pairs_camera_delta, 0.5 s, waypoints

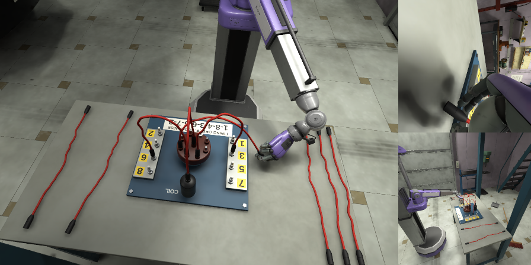R 246 79 928, -62 15 77, -46 73 -51, 28, tips 15 26 121, 24 69 123, 7 69 122, -8 32 79, -18 32 70. Base. Camera 823, 2 -57 -82

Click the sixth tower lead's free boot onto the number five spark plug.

position x=+0 y=+0 z=+0 rotation rx=+0.0 ry=+0.0 rz=+0.0 grip=-13 thumb thumb_x=+0 thumb_y=+7 thumb_z=+1 index index_x=+0 index_y=-9 index_z=-1 middle middle_x=+0 middle_y=-8 middle_z=+1 ring ring_x=+0 ring_y=+0 ring_z=-1 little little_x=+0 little_y=+0 little_z=+1 | base forward=+0 left=+0 turn_left=+0.0
